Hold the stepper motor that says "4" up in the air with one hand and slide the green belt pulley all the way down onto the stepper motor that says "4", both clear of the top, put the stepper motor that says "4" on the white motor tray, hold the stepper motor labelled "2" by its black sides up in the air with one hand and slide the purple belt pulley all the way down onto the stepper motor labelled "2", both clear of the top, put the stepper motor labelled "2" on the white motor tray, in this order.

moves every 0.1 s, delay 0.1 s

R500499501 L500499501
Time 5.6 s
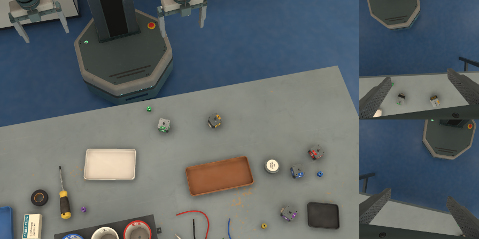C568 R382793451500600500596500529128e299740458 L500793457500600500596500530128e559737517

B502500500
B508501500
B516503500
B524504500
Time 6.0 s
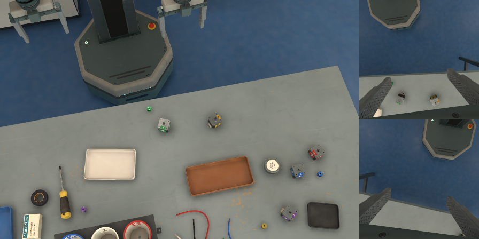C568 R383792449500600500596500529128e300740455 L501792455500600500596500529128e560737514

B531505501
B538506501
B545507501
B550507501
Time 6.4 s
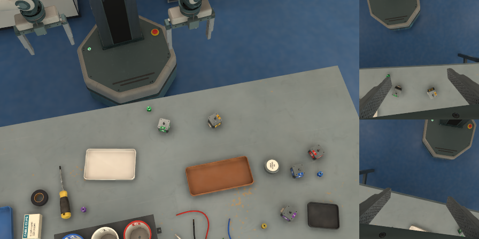C568 R390793435500600500596500530128e307740441 L508793441500600500595500530128e567737501

B553508501
B555508501
R500499502 B557509501
B557509501
